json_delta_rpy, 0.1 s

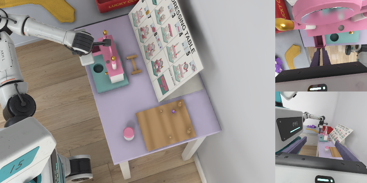R 308 -92 1054, -4 99 -17, 100 4 -1, 128. L 266 504 868, -8 30 -95, 13 -94 -31, 10. Base. Camera 379 -181 2350, 5 31 -95, 99 -16 0

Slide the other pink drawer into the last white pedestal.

{"left": {"position": {"x": 2.5, "y": 0.1, "z": -0.1}, "grip": 0.00}}
